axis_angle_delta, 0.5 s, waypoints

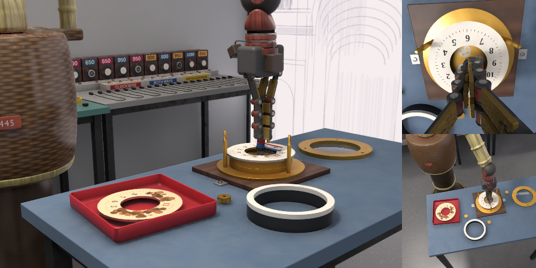R 455 487 92, 1 1 -100, -26 97 1, 0. Camera 1341 -67 334, -88 41 -23, 43 91 -1

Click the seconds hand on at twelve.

position: 0.1 0.1 0.1; rotation: -0.73 0.68 -0.01 0.8; gripper: 1.4
